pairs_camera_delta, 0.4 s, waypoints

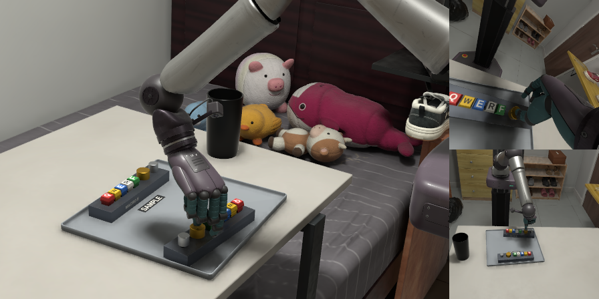R -33 130 1199, -5 91 41, 65 34 -68, 16, tips 15 25 125, 15 69 126, 6 44 74, -10 40 66, -22 39 59. Base. Camera 675, 5 -91 -41

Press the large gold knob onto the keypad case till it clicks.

position x=+0 y=+10 z=+4 thumb thumb_x=+0 thumb_y=+0 thumb_z=+0 index index_x=-1 index_y=+0 index_z=+0 middle middle_x=+0 middle_y=+0 middle_z=+0 ring ring_x=+0 ring_y=+0 ring_z=+0 little little_x=+0 little_y=+0 little_z=+0
